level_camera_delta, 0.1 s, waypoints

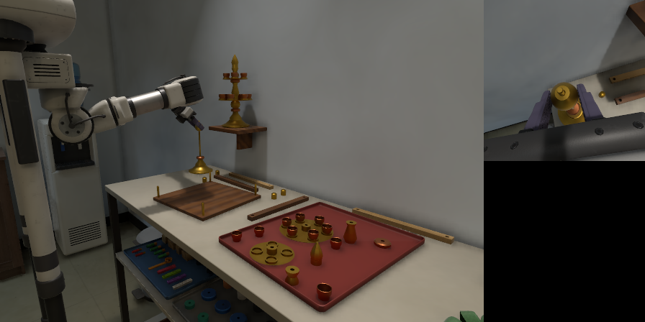R -208 166 1460, 58 70 41, 57 0 -82, 41. Base. Camera 387, 0 22 97, 100 1 0

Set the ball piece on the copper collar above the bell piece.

R500560500500500501488 B500500500
